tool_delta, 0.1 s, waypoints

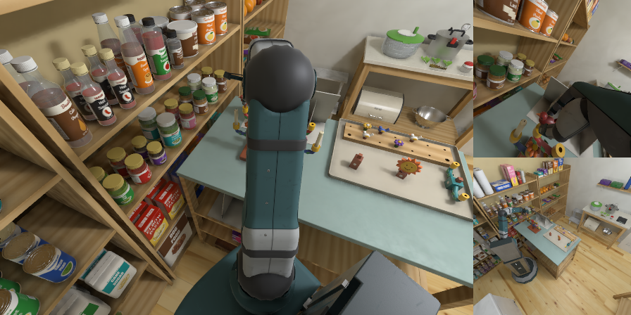R 36 493 744, -20 97 12, 27 -7 96, 9, tips 15 26 125, 16 56 126, 6 44 67. Base. Head -40 49. Camera 776, 0 75 66, 100 0 0

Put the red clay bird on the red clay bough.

R499500501500501501491t500505499i501494498m500500499
